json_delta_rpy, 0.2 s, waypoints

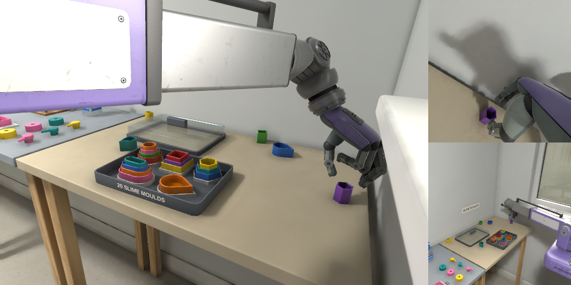R 695 -345 60, 0 0 -100, -12 -99 0, 40, tips 15 20 122, 23 75 123, 7 75 123, -9 31 79, -18 32 71. Base. Camera 182 -326 293, 82 44 -37, 49 -87 3

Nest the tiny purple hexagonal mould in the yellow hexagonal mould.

{"arm": {"position": {"x": 0.2, "y": -0.4, "z": -2.1}, "rotation": {"roll": -0.2, "pitch": -0.2, "yaw": -0.1}, "thumb": {"thumb_x": -0.2, "thumb_y": -0.1, "thumb_z": 0.0}, "index": {"index_x": 0.5, "index_y": -0.3, "index_z": 0.0}, "middle": {"middle_x": 0.0, "middle_y": 0.1, "middle_z": 0.0}, "ring": {"ring_x": -0.1, "ring_y": -0.5, "ring_z": -0.5}, "little": {"little_x": 0.5, "little_y": 0.3, "little_z": 0.7}}}
